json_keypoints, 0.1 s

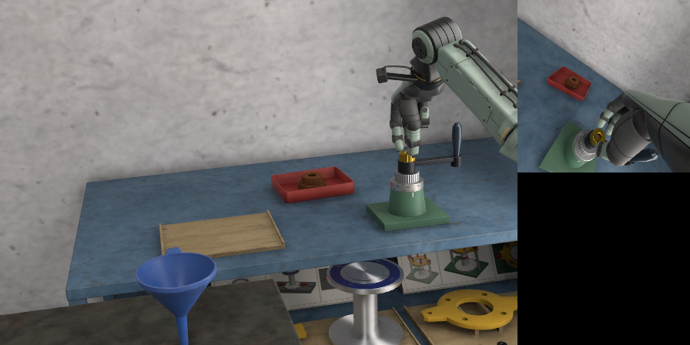R 512 170 159, 0 0 -100, 100 -4 0, 24, tips 13 34 148, 30 78 150, 5 76 149, -13 50 69. Camera -846 583 584, 95 -7 -32, -10 -99 -6
{"arm": {"points": [511.7, 169.3, 279.0, 490.5, 170.5, 158.9, 534.0, 168.8, 159.1], "thumb": [13.3, 34.2, 147.8], "index": [30.3, 78.2, 149.9], "middle": [5.3, 75.5, 149.1], "ring": [-13.4, 50.4, 68.8]}}

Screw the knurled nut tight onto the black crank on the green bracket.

{"arm": {"points": [508.4, 169.4, 314.8, 485.1, 171.5, 194.2, 537.8, 169.6, 195.5], "thumb": [15.2, 28.1, 147.9], "index": [30.3, 84.4, 150.0], "middle": [5.8, 82.6, 149.2], "ring": [-13.4, 49.4, 71.3]}}
